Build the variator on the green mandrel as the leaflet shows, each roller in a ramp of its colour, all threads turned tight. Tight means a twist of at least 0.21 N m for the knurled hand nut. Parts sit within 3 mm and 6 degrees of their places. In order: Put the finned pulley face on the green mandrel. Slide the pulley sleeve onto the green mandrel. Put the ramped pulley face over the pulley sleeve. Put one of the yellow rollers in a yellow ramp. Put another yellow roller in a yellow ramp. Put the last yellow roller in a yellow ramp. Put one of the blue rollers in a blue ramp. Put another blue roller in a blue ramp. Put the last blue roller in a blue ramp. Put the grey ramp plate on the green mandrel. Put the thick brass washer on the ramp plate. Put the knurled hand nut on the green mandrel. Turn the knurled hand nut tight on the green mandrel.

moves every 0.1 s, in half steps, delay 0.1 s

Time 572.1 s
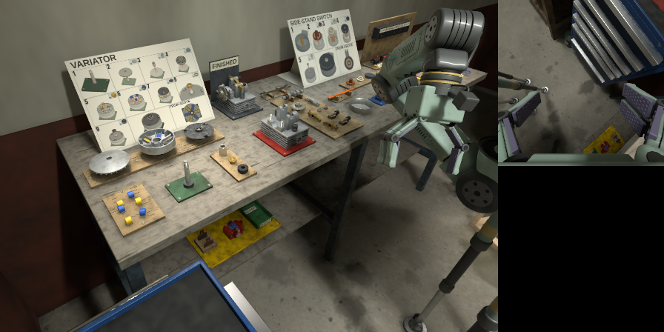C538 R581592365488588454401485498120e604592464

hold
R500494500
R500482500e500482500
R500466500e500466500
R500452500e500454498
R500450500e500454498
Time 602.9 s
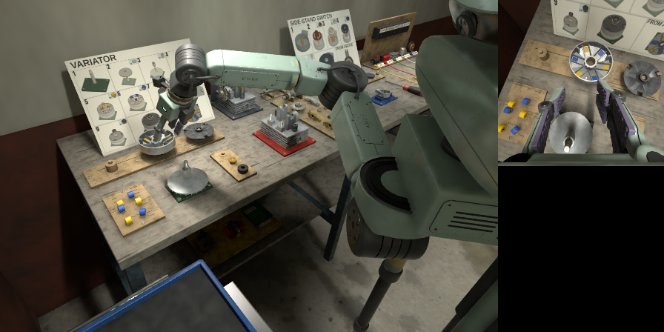C538 R441619442460587530561500580060e553582430

R445520573502502500540
R456536556504502501540
R468544538504502503538
R484542519
R495530507
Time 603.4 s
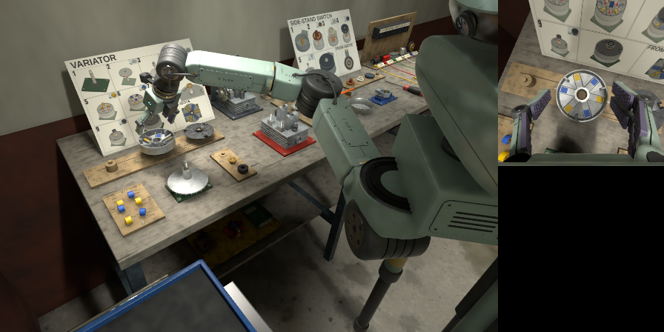C538 R430626456460586531562500579104e543588430

hold
hold
hold
R502520500
R502540500
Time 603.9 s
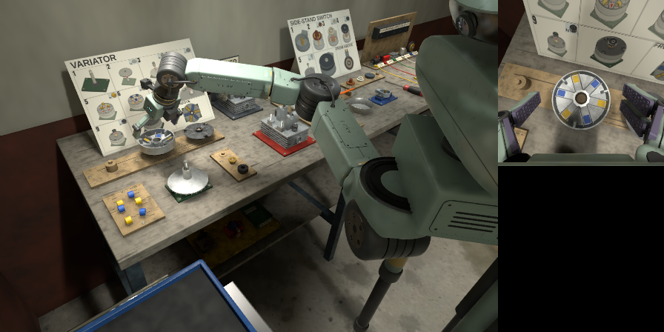C538 R429629457460586532562500579120e544589430

R502546500
R500538498
R500530498
R500524500
R500514500
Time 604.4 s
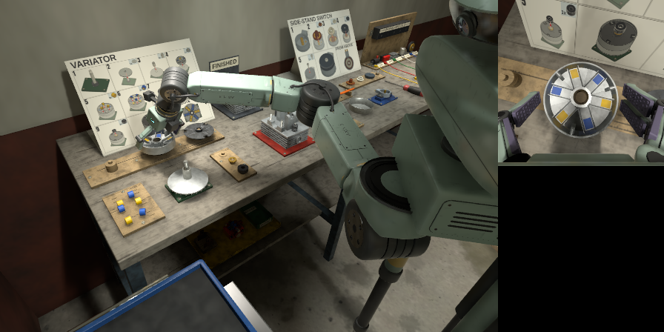C538 R430639457460586532562500579120e544594431

hold
R500500500
R500500500500500500481
hold
R500500500
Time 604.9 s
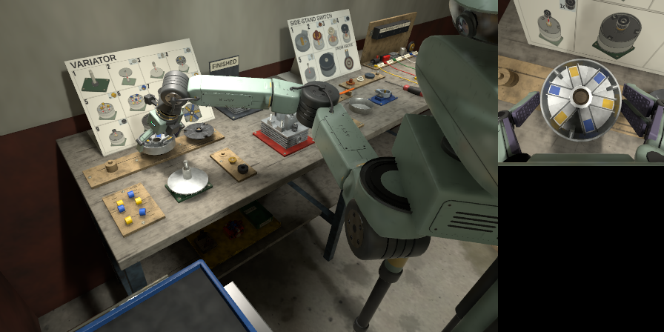C538 R430641457460586532562500579117e544594431

hold
hold
hold
hold
hold
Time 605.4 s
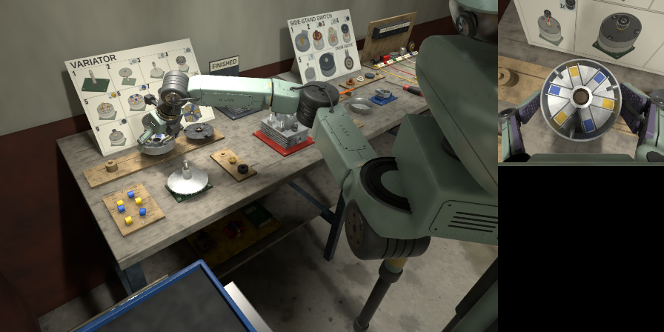C538 R430641457460586532562500579112e545594431

hold
hold
R500480500
R500456500
R506424491
R517412477
